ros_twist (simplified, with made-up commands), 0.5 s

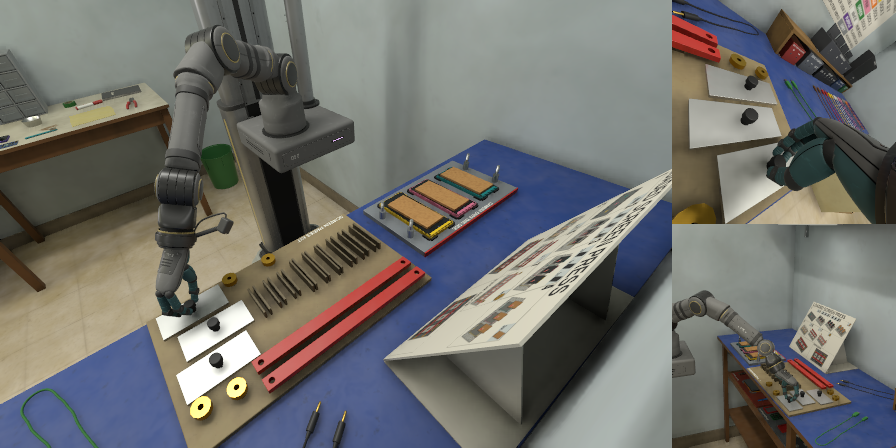R 471 -459 816, -1 1 -100, 58 -81 -1, 13, tips 13 26 104, 20 51 105, 6 52 105. Base. Camera 945 -419 1288, -64 41 -64, 60 80 -9

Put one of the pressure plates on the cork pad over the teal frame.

twist: {linear: {x: 0.004, y: 0.037, z: 0.110}, angular: {x: -0.01, y: -0.01, z: 0.07}}
gripper: {position: 0.000}
thumb: {thumb_x: 0.000, thumb_y: 0.000, thumb_z: 0.000}
index: {index_x: 0.000, index_y: 0.000, index_z: 0.000}
middle: {middle_x: 0.000, middle_y: 0.000, middle_z: 0.000}
cmd_vel: {linear: {x: 0.000, y: 0.000}, angular: {z: 0.000}}
